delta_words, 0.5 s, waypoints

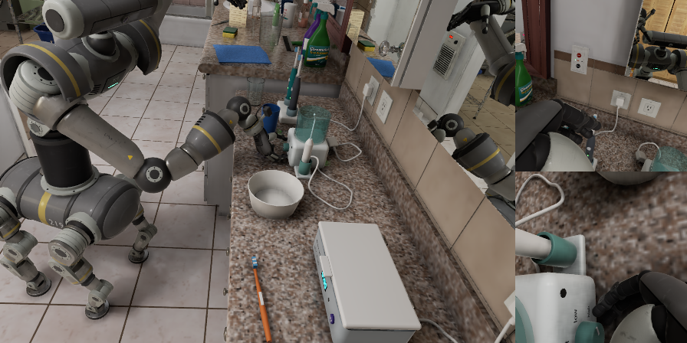R 146 584 929, 82 33 47, 2 80 -59, 40, tips 12 13 105, 19 66 106, 5 66 105, -8 34 55, -18 33 49. L -59 211 1105, 45 66 -60, -79 -2 -61, 81, tips 13 10 103, 18 -89 104, 3 -89 105, -11 -90 102, -24 -88 86. Camera 626, 6 59 80, 99 -10 0

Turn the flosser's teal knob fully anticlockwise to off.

R right 0 tipaway 0 close 8t500506500i501495500m500495500l500500500 L right 0
